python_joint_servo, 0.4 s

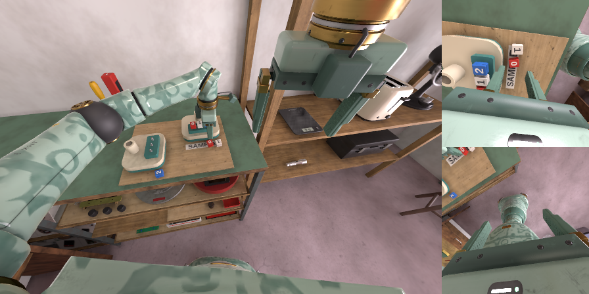R joints 124 32 -79 117 -102 125 -133, 334 -101 343, 0 0 -100, 0 -100 0, 110. L joints 84 14 -78 69 -142 115 113, 563 80 95, -1 1 -100, -99 -14 0, 44. Torso joints 335. Base. Camera 144 5 507, 64 5 -77, 7 -100 0
right.servo_j([2.158, 0.553, -1.387, 2.048, -1.774, 2.176, -2.321])
right.gripper.move(0.110)
left.servo_j([1.474, 0.250, -1.366, 1.199, -2.487, 2.006, 1.968])
left.gripper.move(0.044)
torso.move(0.335)
base.move(0.000, 0.000, 0.000)

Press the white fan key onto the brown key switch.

right.servo_j([2.159, 0.554, -1.386, 2.048, -1.774, 2.176, -2.321])
left.servo_j([1.433, 0.139, -1.404, 1.047, -2.457, 1.877, 2.201])
